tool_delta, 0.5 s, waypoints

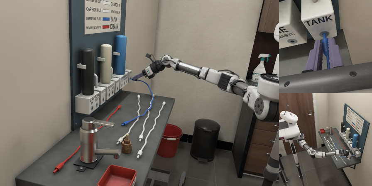R 1 356 1378, -81 55 21, 26 1 97, 13. Camera 466, 2 31 95, 100 -7 0

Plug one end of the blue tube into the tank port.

R506499509500500500487
